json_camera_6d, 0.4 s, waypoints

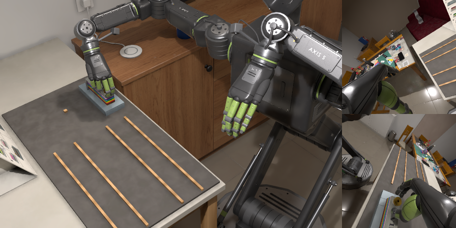R -227 -86 1679, 6 74 67, 41 59 -70, 36, tips 15 21 125, 24 72 125, 6 72 125, -10 41 66, -21 39 60. L 170 4 1136, 6 75 65, 67 -51 53, 96, tips 15 12 123, 21 -106 124, 4 -106 125, -13 -107 122, -28 -104 102. Base. Camera 1945, -6 -75 -65
{"right": {"position": [-0.227, -0.086, 1.679], "rotation": [0.910, -0.314, 0.271, 0.410, 0.590, -0.695], "gripper": 0.036, "thumb": [0.015, 0.021, 0.125], "index": [0.024, 0.072, 0.125], "middle": [0.006, 0.072, 0.125], "ring": [-0.010, 0.041, 0.066], "little": [-0.021, 0.039, 0.060]}, "left": {"position": [0.170, 0.004, 1.136], "rotation": [-0.737, -0.408, 0.539, 0.674, -0.514, 0.531], "gripper": 0.096, "thumb": [0.015, 0.012, 0.123], "index": [0.021, -0.106, 0.124], "middle": [0.004, -0.106, 0.125], "ring": [-0.013, -0.107, 0.122], "little": [-0.028, -0.104, 0.102]}, "base": [0.000, 0.000, 0.000]}

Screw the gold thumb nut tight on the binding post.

{"right": {"position": [-0.227, -0.087, 1.679], "rotation": [0.878, -0.358, 0.317, 0.474, 0.567, -0.673], "gripper": 0.036, "thumb": [0.015, 0.021, 0.125], "index": [0.024, 0.072, 0.125], "middle": [0.006, 0.072, 0.125], "ring": [-0.010, 0.041, 0.066], "little": [-0.021, 0.039, 0.060]}, "left": {"position": [0.170, 0.003, 1.136], "rotation": [-0.737, -0.409, 0.539, 0.674, -0.514, 0.531], "gripper": 0.096, "thumb": [0.015, 0.012, 0.123], "index": [0.021, -0.106, 0.124], "middle": [0.004, -0.106, 0.125], "ring": [-0.013, -0.107, 0.122], "little": [-0.028, -0.104, 0.102]}, "base": [0.001, 0.000, 0.001]}
